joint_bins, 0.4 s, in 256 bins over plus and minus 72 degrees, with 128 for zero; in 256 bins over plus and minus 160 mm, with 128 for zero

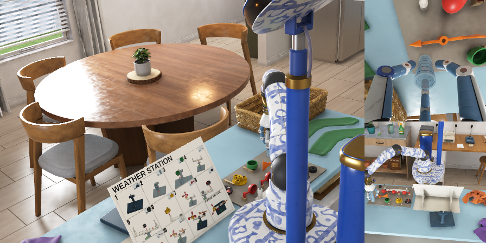R joints 48 57 -2 64 1 59 -101, 452 -450 68, -1 0 -100, 62 78 0, 47, tips 0 -31 147, 28 16 146, -27 16 147. Torso joints 582. Base. Camera -583 975 1048, 67 -60 -43, -70 -71 -10

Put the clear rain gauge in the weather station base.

128 128 128 128 128 128 128 38 128 134 128 125 126 128 131 125 128 128 128 128 128
